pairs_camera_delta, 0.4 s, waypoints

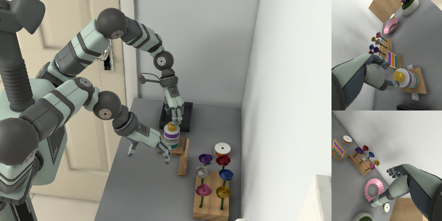R -46 117 1108, -1 76 65, 100 4 -3, 81, tips 13 -10 103, 18 89 104, 3 90 105, -11 90 102. L 21 24 1463, -1 76 65, -43 -59 69, 47, tips 13 -9 105, 20 -69 105, 5 -69 105, -8 -34 56. Base. Camera 1112, 1 -76 -65

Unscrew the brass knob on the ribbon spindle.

R: position x=+0 y=+0 z=+0 | L: position x=-1 y=+27 z=+26 rotation rx=+0.0 ry=-0.1 rz=+0.0 grip=-12 thumb thumb_x=+0 thumb_y=-4 thumb_z=+0 index index_x=+0 index_y=+4 index_z=+0 middle middle_x=+0 middle_y=+3 middle_z=+0 ring ring_x=+0 ring_y=+0 ring_z=-1 | base forward=+0 left=+0 turn_left=+0.0
